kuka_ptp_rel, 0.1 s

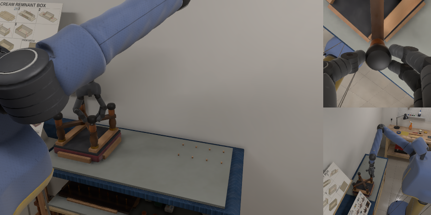R joints 112 22 -117 123 -64 7 -122, 601 -29 246, 1 0 -100, 64 -77 1, 37, tips 0 -30 176, 15 29 177, -15 30 178. Torso joints 850. Base. Camera -352 -666 801, 87 27 -41, 30 -95 1

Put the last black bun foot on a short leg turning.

PTP_REL {A1 -0.16, A2 -0.16, A3 -0.03, A4 -0.21, A5 0.04, A6 -0.08, A7 -0.04}
GRIP(21.5)
